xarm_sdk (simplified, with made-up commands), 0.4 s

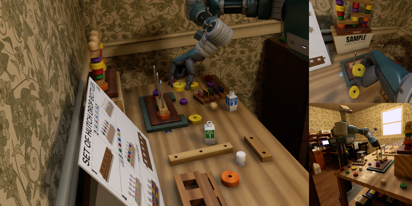R 523 -17 147, 30 29 -91, 71 -71 1, 28, tips 15 16 124, 15 74 125, 6 44 64, -10 41 57, -21 40 52. Base. Camera 712 920 572, -9 -89 -45, -98 15 -10
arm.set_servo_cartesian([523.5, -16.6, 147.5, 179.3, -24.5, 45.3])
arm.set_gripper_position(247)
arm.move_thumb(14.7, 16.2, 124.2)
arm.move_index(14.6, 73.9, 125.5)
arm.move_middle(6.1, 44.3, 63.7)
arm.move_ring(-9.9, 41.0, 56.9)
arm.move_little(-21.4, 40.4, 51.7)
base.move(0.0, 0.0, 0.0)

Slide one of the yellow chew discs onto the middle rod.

arm.set_servo_cartesian([549.9, -119.8, 194.9, 179.5, -24.2, 45.2])
arm.set_gripper_position(119)
arm.move_thumb(15.2, 28.0, 122.5)
arm.move_index(16.0, 61.2, 123.3)
arm.move_middle(6.1, 45.1, 63.0)
arm.move_ring(-10.1, 43.1, 55.8)
arm.move_little(-21.5, 41.6, 50.6)
base.move(0.0, 0.1, 0.0)
